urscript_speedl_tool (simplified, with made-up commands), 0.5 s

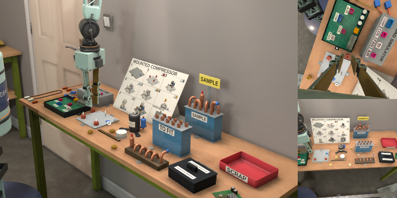R -266 692 1816, -1 100 -1, 54 1 84, 34. Base. Camera 1458, 0 35 94, 100 0 0

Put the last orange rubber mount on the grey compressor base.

speedl(in_tool([-0.002, 0.001, 0.022, 0.00, 0.00, 0.00]), a=5)
rq_move(206)
set_base([0.000, 0.000, 0.000])
